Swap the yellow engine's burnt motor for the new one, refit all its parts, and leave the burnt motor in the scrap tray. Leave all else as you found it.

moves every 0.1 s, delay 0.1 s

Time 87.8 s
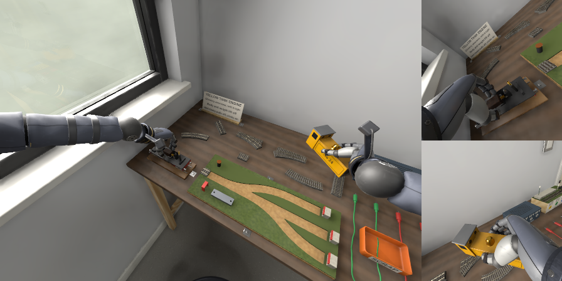C546 R605604346479564574596500527041t515514624i520570625m504571626r488571622l473579609e644563245 L462634368500600500448500415033t515478624i523430626m506430626r490459566l479461559e397548300

Lt500496500i500505500m500506500
Lt500496500i500505500m500506500
Lt500496500i500506500m500506500
Lt500495500i500506500m500506500
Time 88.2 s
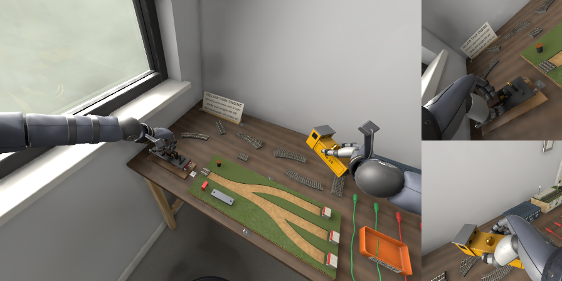C546 R605604346479564574596500527041t515514624i520570625m504571626r488571622l473579609e644563245 L462634368500600500448500415022t515474624i524436626m506436626r490459566l479461559e397548300

Lt500495500i500501500m500501500
Lt500495500m500500499
Lt500495499i499505499m500505498
Lt501485495i499511497m500511496r500500498l500500498
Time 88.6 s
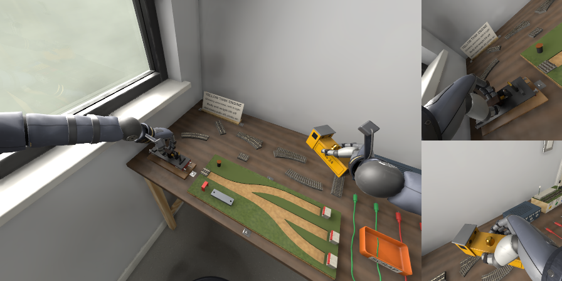C546 R605604346479564574596500527041t515514624i520570625m504571626r488571622l473579609e644563245 L462634369500600500448500415018t515470625i524437626m506437626r490459566l479461559e397548300

Lt502476490i498517494m500516493r500500497
Lt503474489i497517493m499516492l501500497
Lt503473489i497517494m499516493r500500497
Lr500500497l501500498
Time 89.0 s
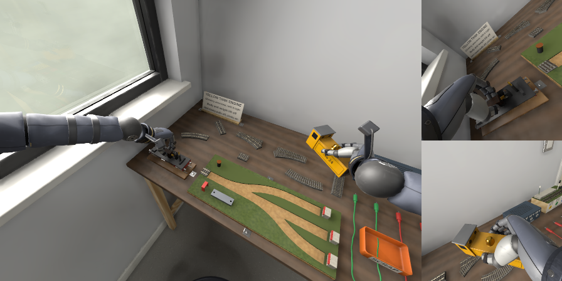C546 R605604346479564574596500527041t515514624i520570625m504571626r488571622l473579609e644563245 L462634369500600500448500415014t515469624i524440626m506440625r490460563l479460557e397548300

Ll500500498
Lr500500497l500500498
L500496499
L500491499r500499497l500499498
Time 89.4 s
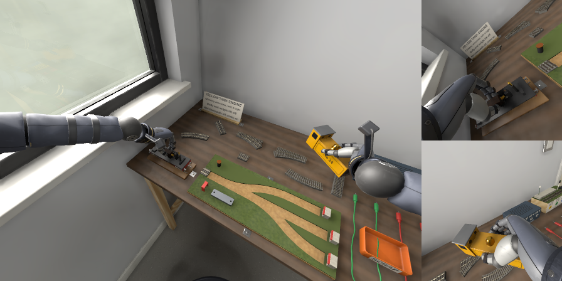C546 R605604346479564574596500527041t515514624i520570625m504571626r488571622l473579609e644563245 L462634369500600500448500415014t516469624i525440626m508440626r491460560l479460554e397548300

L500486498
L501481498
L501478498r499499498l500499498e500485498
L501481498e500486498
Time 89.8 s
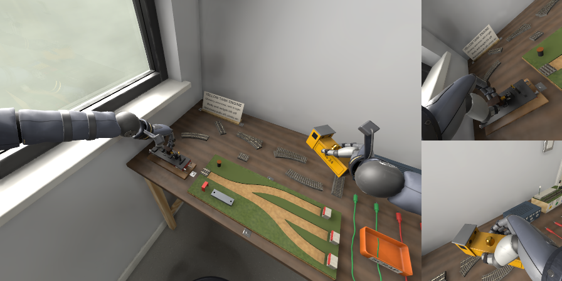C546 R605604346479564574596500527041t515514624i520570625m504571626r488571622l473579609e644563245 L462628368500600500448500414014t516469624i525441626m508440626r491459558l479459553e396546299

L501489501e499493498
L500497502499500500500e499499499
hold
hold
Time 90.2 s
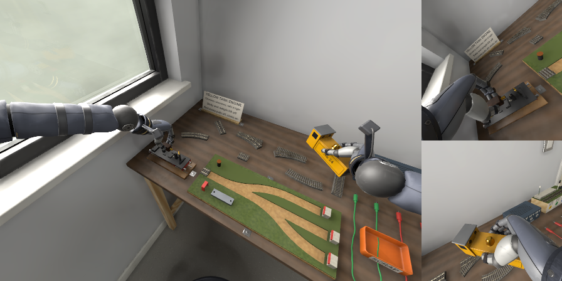C546 R605604346479564574596500527041t515514624i520570625m504571626r488571622l473579609e644562245 L462624368500600500448500415014t516470624i525441626m508440626r490458556l478459551e396542298

L501489499
Rt502522496i501489497m500494498l500499500 L503478499502500499500
L505475498508499496500t504473490i496514494m498514493r500499500
L507479496513498493500
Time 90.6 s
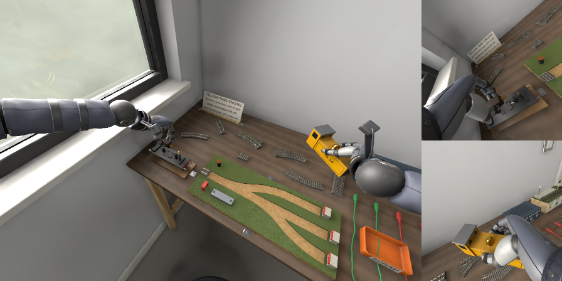C546 R605604346479564574596500527041t515514624i521570625m504571625r488571622l473578609e644562245 L463618368501600503448503415014t516470624i525441626m508440626r490458556l478459551e395540297

L509482496518497490500
L510486495520497488500
L511487495521498488500
L512487496522497488500t502474490m499512494
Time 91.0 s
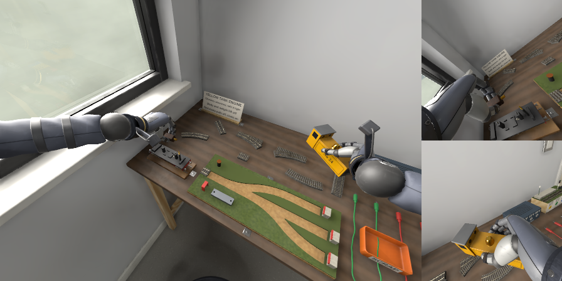C546 R605604346479564574596500527041t516514624i522570625m504570625r488571622l472578609e644562246 L468610368515594530455534418014t517470624i523440626m507441626r490457556l478459551e387548290

L512488497522497488500
L512489497520497489500
L509491497516498491500
L506494498511499494500
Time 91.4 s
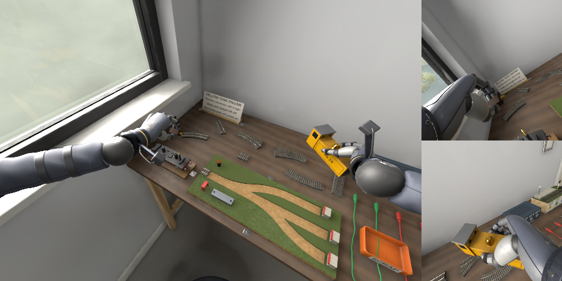C546 R605604346479564574596500527041t516514624i522570625m504570625r488571622l472578609e644562245 L473604367528577558466564431014t516470624i523440626m507441625r490457556l478459551e383567283

L503498499506499497500
hold
hold
L500500500
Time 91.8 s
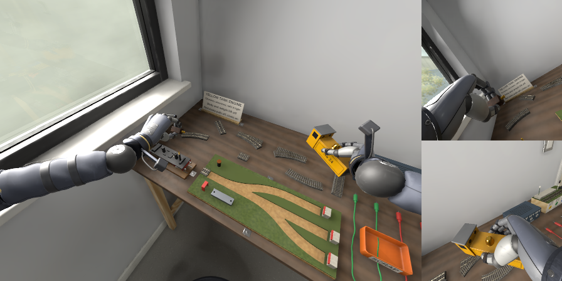C546 R605604346479564574596500527041t516514624i522570625m504570625r488571622l472578609e644562245 L475603367530571564469571436014t516470624i523440626m507441625r490457556l478459551e383574281

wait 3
L501500500
Le500496502
Lt501474490i499514495
hold
hold
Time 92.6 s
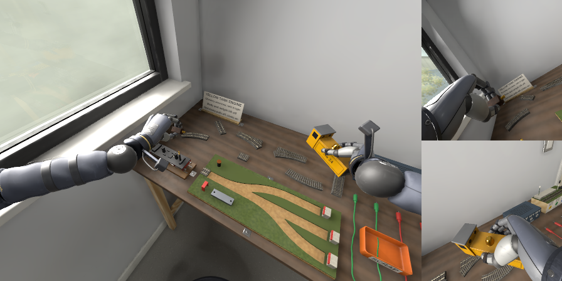C546 R605604346479564574596500527041t516514624i522570625m504570625r488571622l472578609e644563245 L475603367530571564469571436014t516470624i523440626m507441625r490457556l478459551e384573281

B500500498
B499500494
B499500486
B498500479
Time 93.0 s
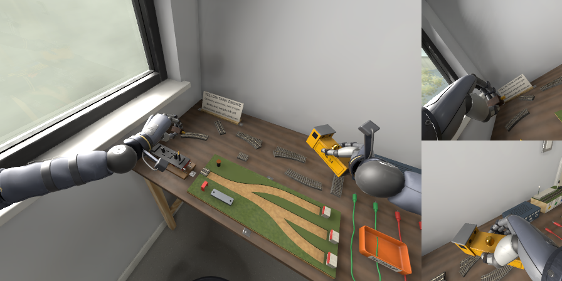C546 R605604346479564574596500527041t516514624i522570625m504570625r488571622l472578609e644563245 L475603367530571564469571436014t515470624i525441626m507440626r490457556l478459551e384573281

R501499499 L501500499 B497500472
B496500465
R501500499 L501499499 B496500459
R501500499 B495500453
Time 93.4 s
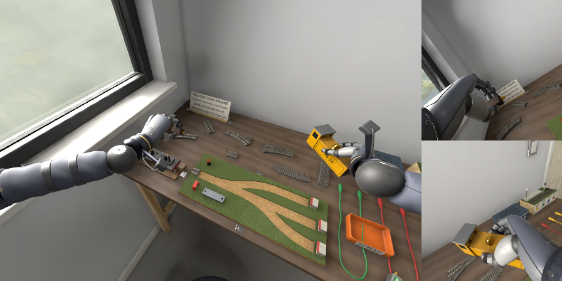C546 R605604346479564574596500527041t516514624i522570625m504570625r488571622l472578609e644562245 L475603367530571564469571436014t515470624i525441626m507440626r490457556l478459551e384573281

L501500500 B494500448
B494500442
B494500438
B493500433
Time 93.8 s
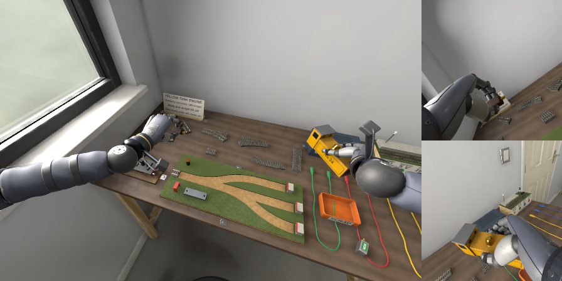C546 R606604345479564574596500527041t516514624i522570625m504570625r488571622l472578609e644562245 L475603367530571564469571436014t515470624i525441626m507440626r490457556l478459551e384573281

R500500499 B492500429
L501499499t503474490i497513495 B492501425
R501499498 B492501423
Rt500522496i499489497r501496499l500499500 L500499500500501500500 B492501421
